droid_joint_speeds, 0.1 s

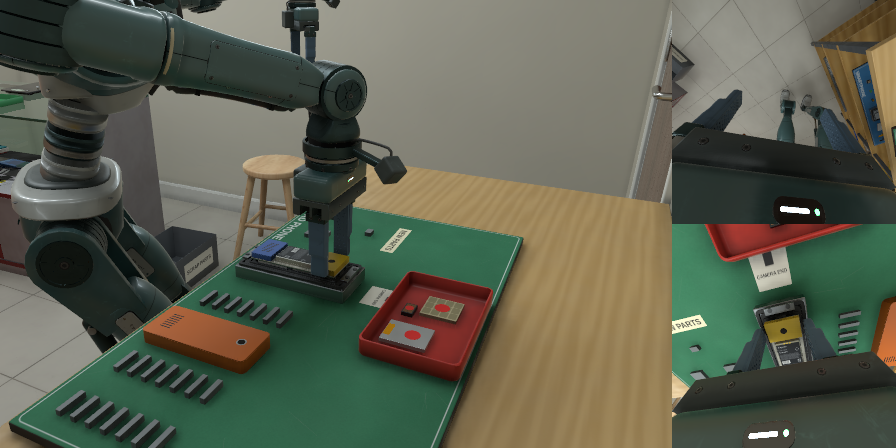R joints 69 105 -85 118 -93 74 -121, 277 -484 56, 0 0 -100, -70 -71 0, 54. L joints 93 52 -79 103 -85 102 -128, 453 242 196, 0 0 -100, 0 -100 0, 110. Torso joints 401. Base. Camera 65 -1098 383, 31 86 -40, 94 -33 1

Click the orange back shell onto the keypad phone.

[0.03, 0.03, 0.08, 0.02, 0.05, 0.10, -0.01, 0.45, 0.00, 0.00, 0.00, 0.00, 0.00, 0.00, 0.00, 0.00, 0.000, 0.000, 0.000, 0.00]
